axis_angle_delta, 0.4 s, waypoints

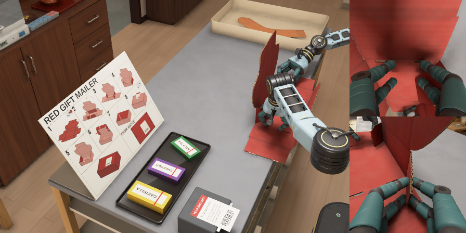R 535 -167 871, 40 78 -48, 90 -43 6, 0, tips 19 -3 128, 19 9 130, -19 4 130, -19 -8 130. L 485 103 875, 1 -32 -95, 100 3 0, 40, tips 19 28 131, 19 -28 131, -19 -28 131, -19 27 131. Base. Camera 311 1176 1764, 37 -67 -64, -88 -47 -1

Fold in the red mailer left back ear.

right position: -0.1 0.3 -1.5; rotation: -0.75 0.61 0.25 2.2; gripper: 0.0; thumb: -0.1 2.5 -1.7; index: 0.0 -4.2 -3.7; middle: 0.0 -4.0 -3.7; ring: 0.0 4.1 -3.7
left position: 0.8 -1.2 0.0; rotation: 1.00 -0.02 0.00 4.1; gripper: 4.0; thumb: 0.0 0.0 0.0; index: 0.0 0.0 0.0; middle: 0.0 0.0 0.0; ring: 0.0 0.0 0.0
base: 0.0 0.0 0.0
